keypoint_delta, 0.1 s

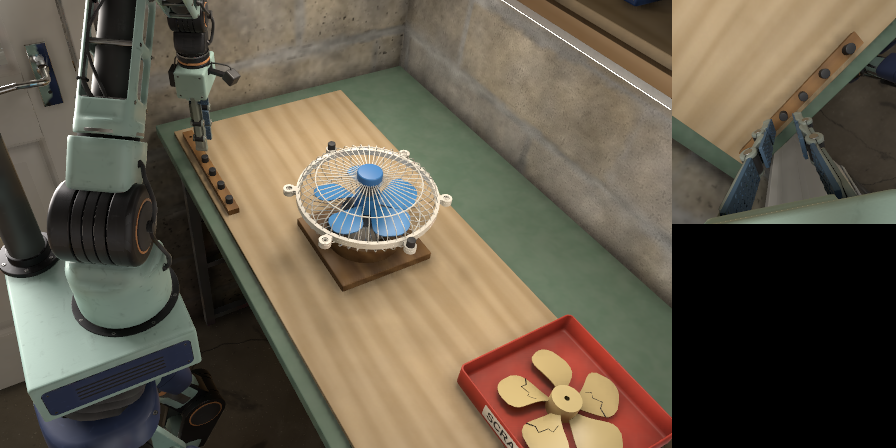R -248 816 1083, 0 100 0, -7 0 -100, 30. Base. Camera 913, 4 70 71, 100 -5 0

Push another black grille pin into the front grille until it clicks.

R498519500499500502501500502 B500500500
